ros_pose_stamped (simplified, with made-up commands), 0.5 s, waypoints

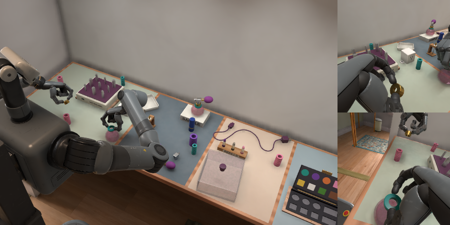R 453 29 78, -38 -3 -92, 0 100 -3, 18, tips 18 23 108, 26 69 110, 6 45 64, -14 43 56. L 420 287 140, -7 -58 -81, -99 13 0, 10, tips 18 -27 108, 25 -62 109, 6 -45 64, -14 -43 56. Base. Camera -326 -801 1230, 61 40 -68, 56 -83 3
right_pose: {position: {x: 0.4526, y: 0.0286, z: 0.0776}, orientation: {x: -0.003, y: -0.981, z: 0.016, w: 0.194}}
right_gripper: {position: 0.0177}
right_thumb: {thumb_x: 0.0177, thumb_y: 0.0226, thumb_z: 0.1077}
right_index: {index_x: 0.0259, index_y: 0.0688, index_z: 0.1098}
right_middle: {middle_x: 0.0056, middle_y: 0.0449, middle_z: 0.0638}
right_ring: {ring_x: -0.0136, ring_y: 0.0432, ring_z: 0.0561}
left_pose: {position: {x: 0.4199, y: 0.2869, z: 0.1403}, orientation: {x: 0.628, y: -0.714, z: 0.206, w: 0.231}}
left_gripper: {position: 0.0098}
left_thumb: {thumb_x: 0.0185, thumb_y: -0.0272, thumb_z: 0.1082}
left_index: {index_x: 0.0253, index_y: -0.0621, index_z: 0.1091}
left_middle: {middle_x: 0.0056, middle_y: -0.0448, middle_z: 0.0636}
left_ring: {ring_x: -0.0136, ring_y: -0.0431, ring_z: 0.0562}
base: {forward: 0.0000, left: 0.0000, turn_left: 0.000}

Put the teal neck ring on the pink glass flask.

right_pose: {position: {x: 0.4522, y: 0.0287, z: 0.0672}, orientation: {x: -0.002, y: -0.982, z: 0.012, w: 0.187}}
right_gripper: {position: 0.0032}
right_thumb: {thumb_x: 0.0197, thumb_y: 0.0338, thumb_z: 0.1034}
right_index: {index_x: 0.0249, index_y: 0.0566, index_z: 0.1042}
right_middle: {middle_x: 0.0056, middle_y: 0.0449, middle_z: 0.0637}
right_ring: {ring_x: -0.0135, ring_y: 0.0432, ring_z: 0.0560}
left_pose: {position: {x: 0.4201, y: 0.2871, z: 0.1401}, orientation: {x: 0.628, y: -0.714, z: 0.206, w: 0.231}}
left_gripper: {position: 0.0000}
left_thumb: {thumb_x: 0.0211, thumb_y: -0.0384, thumb_z: 0.1030}
left_index: {index_x: 0.0244, index_y: -0.0504, index_z: 0.1029}
left_middle: {middle_x: 0.0056, middle_y: -0.0449, middle_z: 0.0635}
left_ring: {ring_x: -0.0135, ring_y: -0.0432, ring_z: 0.0562}
base: {forward: 0.0001, left: 0.0000, turn_left: 0.000}
